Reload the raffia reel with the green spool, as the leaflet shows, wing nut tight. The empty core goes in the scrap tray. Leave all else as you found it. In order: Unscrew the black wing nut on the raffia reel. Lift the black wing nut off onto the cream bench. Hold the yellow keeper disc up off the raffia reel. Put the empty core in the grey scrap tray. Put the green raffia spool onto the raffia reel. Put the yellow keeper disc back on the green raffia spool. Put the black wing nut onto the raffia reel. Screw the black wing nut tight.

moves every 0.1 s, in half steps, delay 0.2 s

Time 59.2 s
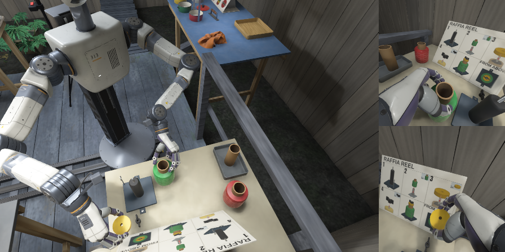C553 R450670287547587515530500405049t514513624i524577626m505578625r490543556l478542551e346648340 L477690349471571436409500542059t515491625i524417626m506418625r490460566l478461560e504651465

Lt500497500i500505500m500505500
Lt500496500i500505500m499500500
Lt500496500i500506500m500499500
Li500502499m500502499
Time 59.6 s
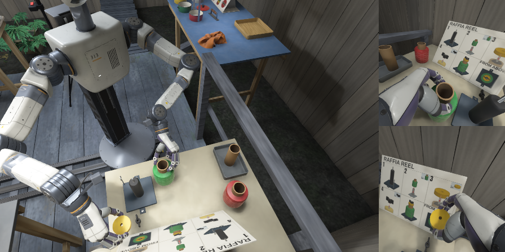C553 R450670287547587515530500405049t514513624i524577626m505578625r490543556l478542551e346648340 L478690349471571436409500542049t515488625i524424626m506423625r490460566l478461560e504651465

Lt500488499i499506499m500507499r500500498l500500498
Lt501479496i499510498m500511497r500500497l501500497
Lt501477495i499512498m500511497
Lt502476495i499514497m500513497r500500497l501499497
Lr500500497
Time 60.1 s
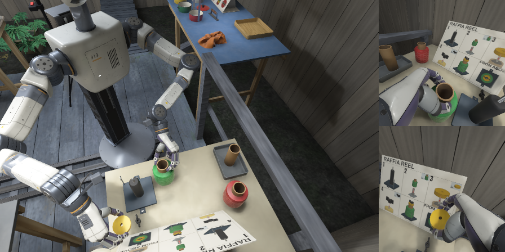C553 R450670287547587515530500405049t514513624i524577626m505578625r490543556l478542551e346648340 L478690349471571436409500542044t515485625i524426625m506425625r490460564l479461558e504651465

Ll500500498
Lr500500497l500500498
Rt503519497m501491498
Lr500500497l500499498
L500490500
L500474500r500499498l500499498
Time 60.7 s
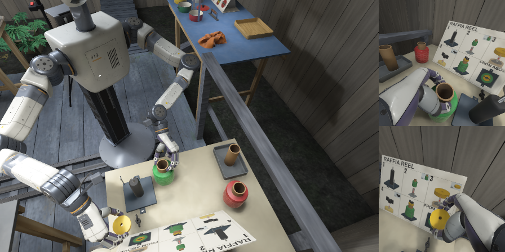C553 R450670287547587515530500405049t515513624i524577626m506578625r490543556l478542551e346648340 L478690349471571436409500542044t515485624i524427625m507426625r490460560l479460554e504651465

L500450500
L500430500e510456497
L501410502r499499499l500499499e511442494
L501394502e512436498
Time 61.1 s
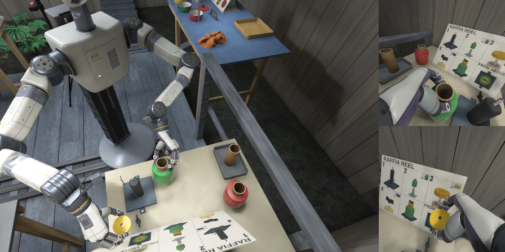C553 R450671287547587515530500405049t516514624i524577626m507578625r490543556l478542551e346648340 L477684349471571436409500542044t515485624i524427625m507426625r490459557l478459552e504649465

L501384502e507434496
L500382500t503476495r500499499e505432496
Rt500518497i498491498 L497382497e501432492
L491384492500502500500e494436489
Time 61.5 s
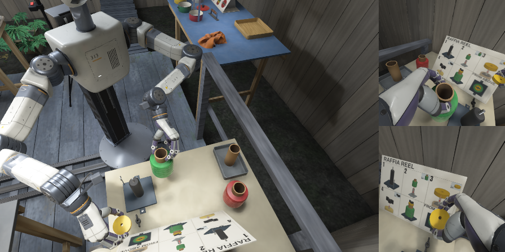C553 R450670287547587515530500405049t516514624i524577626m507578625r490543556l478542551e346648340 L478664349471571436409500542044t515485624i524427625m507426625r490458557l478458551e506638464

Re500498500 L473398480502506499500e480444473
L448420460502510499500e466456453
L424452443502514499500e452468436
L413482432502516499500e444480432
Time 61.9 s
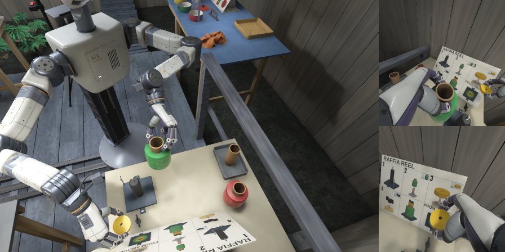C553 R450670287547587515530500405049t515513624i524577625m507578625r490543556l478542551e347648340 L474642346469572437410500544044t516485624i524427625m507426625r490457556l478458551e505625461

L414498434502516499500e442488436
L422506440502516499500e443480443
L440512456502512499500e454472460
L466522474e472472479
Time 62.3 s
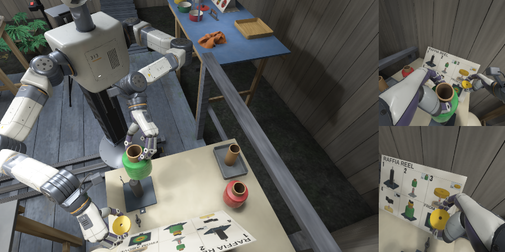C553 R450671287547587515530500405049t515513624i524577625m507578625r490543556l478542551e346648340 L458639334463573442415500553044t516485624i524427625m507426625r490457556l478458551e495620449

L488522492500502500500e489482493
L500514500e500490503
hold
hold
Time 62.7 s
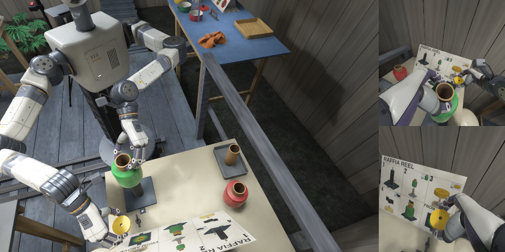C553 R450670287547587515530500405049t515513624i524577625m507578625r490543556l478542551e346647340 L451643329461574444418500557044t516485624i524427625m507426625r490457556l478458551e488616443

hold
L500514497502500499500
L502532496503500497500
L500550497
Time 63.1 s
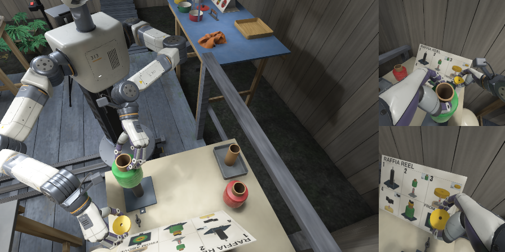C553 R450670287547587515530500405049t515513624i524577625m507578625r490543556l478542551e346648340 L451644329461574444418500557044t516485624i524427625m507426625r490457556l478458551e488615443

L500554500
L500550500
L501542502
L498540501e502518499
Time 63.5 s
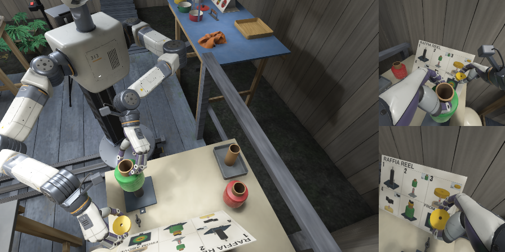C553 R450671287547587515530500405049t515513624i524577625m507578625r490543556l478542551e346648340 L451653328462575445418500557044t516485624i524427625m507426625r490457556l478458551e488620443

L498546501e500522497
L500564500e500540497
L500582500e500568500
L500592500
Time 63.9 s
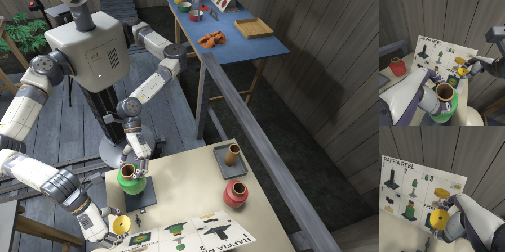C553 R450670287547587515530500405049t515513624i524577625m507578625r490543556l478542551e346647340 L451662328462575445418500557044t516485624i524427625m507426625r490457556l478458551e489624442

L500590500e494578502
L501576502e493572504
L500560503
L498542501
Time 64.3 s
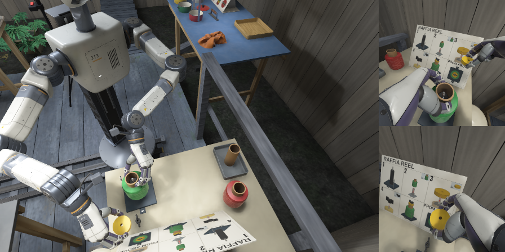C553 R450670287547587515530500405049t515513624i524577625m507578625r490543556l478542551e346648340 L452680328462575445418500557044t516485624i524427625m507426625r490457556l478458551e488638442

L500530500t501482497i499510498m499510497
L500516500t500494499i499503499m500503499
Lt500501500i500499500m500499500
Lt500503500i500497500m500497500
